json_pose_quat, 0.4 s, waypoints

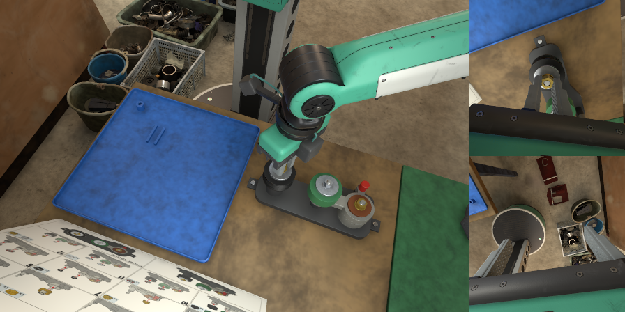R 398 -380 1161, 0 0 -100, 0 -100 0, 110. L 503 280 956, 0 0 -100, -92 38 0, 16. Camera 822 317 1472, -48 -20 -85, -44 89 4
{"right": {"position": [0.398, -0.380, 1.161], "rotation": [0.002, -1.000, 0.000, 0.002], "gripper": 0.110}, "left": {"position": [0.503, 0.280, 0.956], "rotation": [0.001, 0.556, -0.831, -0.001], "gripper": 0.016}}

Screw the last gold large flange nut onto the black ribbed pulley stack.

{"left": {"position": [0.505, 0.279, 0.956], "rotation": [0.002, 0.145, -0.989, -0.002], "gripper": 0.000}}
